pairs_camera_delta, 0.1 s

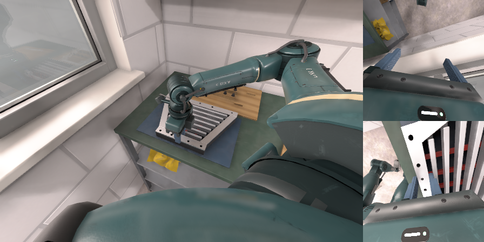R -5 57 526, 0 68 74, 42 -67 61, 28. L -386 37 186, 0 68 73, -82 42 -39, 110. Base. Head -35 47. Camera 473, 0 -68 -73

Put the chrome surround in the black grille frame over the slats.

R: position x=+0 y=+1 z=+1 grip=+10 | L: position x=+0 y=+0 z=+0 | base forward=+0 left=+0 turn_left=+0.0
